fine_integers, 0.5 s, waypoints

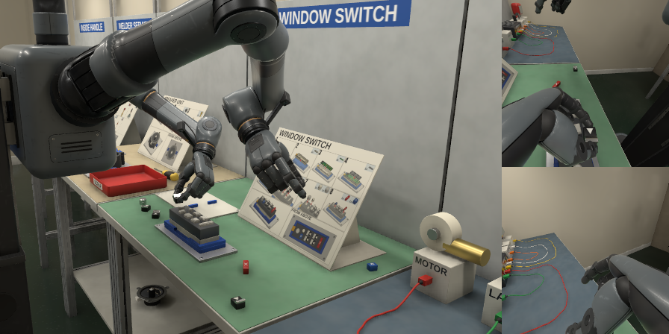R 397 -377 245, 44 -46 -77, -71 -70 1, 45, tips 17 4 124, 27 88 125, 6 44 75, -13 40 66. L 350 44 115, -65 10 -76, -2 99 15, 10, tips 17 -27 123, 25 -63 125, 6 -45 63, -14 -42 57. Base. Camera -178 -1046 521, 55 79 -26, 82 -57 2
39704,-37686,24528,25208,-10477,9015,4502,1696,426,12355,2730,8784,12490,560,4372,7496,-1313,4047,6644,35031,4369,11520,891,-24335,-1694,1018,1657,-2728,12324,2496,-6299,12462,560,-4494,6297,-1352,-4244,5652,0,0,0

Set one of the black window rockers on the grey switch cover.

39630,-37788,24523,25139,-10574,8981,4584,1668,362,12358,2746,8801,12490,560,4374,7506,-1338,4086,6555,35800,778,9923,2947,-24143,-798,0,2037,-4433,11882,2397,-4612,11858,560,-4496,6289,-1341,-4248,5644,-1,0,5
